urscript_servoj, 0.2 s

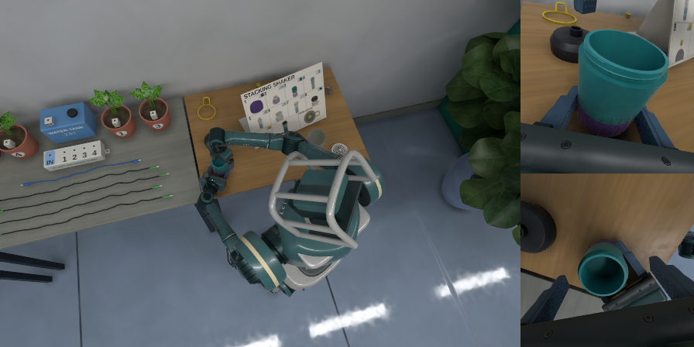R joints 62 -5 -61 56 -131 97 129, 528 38 912, 1 0 -100, -98 -20 -1, 110. L joints 9 0 -5 79 65 -51 106, 533 52 818, 55 -75 -37, -80 -60 1, 71. Torso joints 454. Base. Camera -18 300 2194, 28 -26 -93, -62 -78 3
servoj([1.0887, -0.0836, -1.0702, 0.9827, -2.2783, 1.6932, 2.2587]) # right
rq_move(1) # right
servoj([0.1613, 0.0078, -0.0820, 1.3723, 1.1342, -0.8951, 1.8507]) # left
rq_move(91) # left
set_torso([0.454])
set_base([0.000, 0.000, 0.0000])

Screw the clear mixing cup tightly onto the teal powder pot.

servoj([1.0836, 0.0652, -1.0721, 1.2069, -2.2156, 1.7730, 1.9188]) # right
servoj([0.1620, 0.0079, -0.0831, 1.3715, 1.1312, -0.8955, 1.8529]) # left
rq_move(111) # left
set_base([0.000, 0.000, -0.0001])
